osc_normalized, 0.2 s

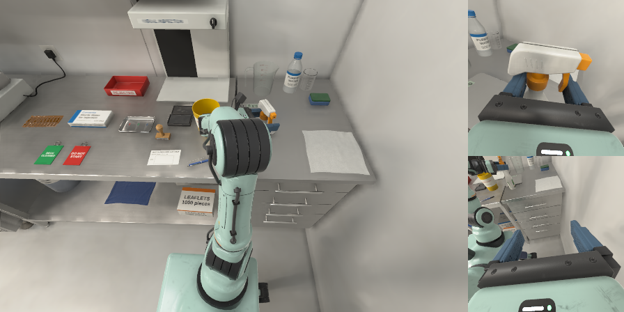R 290 -107 234, 6 90 -42, 100 -5 4, 94. L 68 586 180, 91 36 -21, 37 -93 -2, 67. Camera -46 75 649, -2 60 -80, 100 3 0

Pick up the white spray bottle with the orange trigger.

[0.000, 0.000, 0.000, 0.000, 0.000, 0.000, -1.00, 0.002, -0.002, 0.165, 0.120, 0.047, -0.001, -0.37]
